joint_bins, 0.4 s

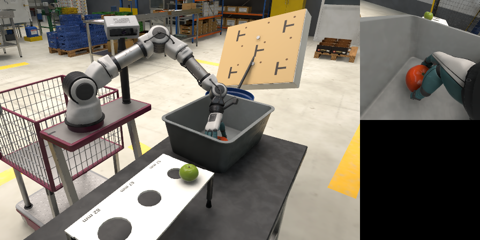R joints 110 -63 129 94 4 47 132, 835 152 49, 35 -3 -94, -3 -100 2, 77, tips 14 3 125, 21 95 126, 4 94 125, -12 91 122. Camera 1232 -786 660, -49 75 -44, 84 55 1

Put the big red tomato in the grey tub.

129 124 129 127 130 126 128 178 127 118 128 128 134 127 128 130 128 128 128 128
